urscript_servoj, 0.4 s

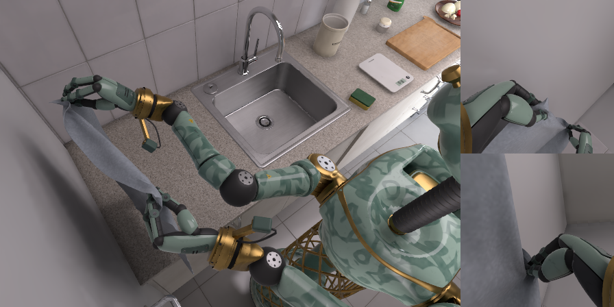R joints 114 7 -94 84 10 65 77, 459 -535 1455, 86 -50 -10, 9 -5 99, 0, tips 12 32 104, 18 39 105, 4 37 105. L joints 122 -16 84 56 18 17 14, 427 -274 1455, -6 -99 14, -99 5 -9, 0, tips 13 -35 104, 18 -43 106, 4 -35 104. Torso joints 830. Camera 453 -81 1867, -35 -39 -85, -80 60 5
servoj([1.9889, 0.1235, -1.6359, 1.4678, 0.1719, 1.1363, 1.3480]) # right
rq_move(255) # right
set_thumb([0.012, 0.032, 0.104]) # right
set_index([0.018, 0.039, 0.105]) # right
set_middle([0.004, 0.037, 0.105]) # right
servoj([2.1309, -0.2786, 1.4742, 0.9791, 0.3101, 0.2899, 0.2452]) # left
rq_move(255) # left
set_thumb([0.013, -0.035, 0.104]) # left
set_index([0.018, -0.043, 0.106]) # left
set_middle([0.004, -0.035, 0.104]) # left
set_torso([0.830])

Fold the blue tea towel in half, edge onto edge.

servoj([1.9884, 0.1233, -1.6357, 1.4671, 0.1731, 1.1361, 1.3471]) # right
set_thumb([0.018, 0.068, 0.082]) # right
set_index([0.014, 0.015, 0.090]) # right
set_middle([0.005, 0.025, 0.097]) # right
servoj([2.1306, -0.2772, 1.4742, 0.9801, 0.3100, 0.2896, 0.2451]) # left
set_thumb([0.018, -0.070, 0.081]) # left
set_index([0.014, -0.016, 0.089]) # left
set_middle([0.005, -0.026, 0.097]) # left
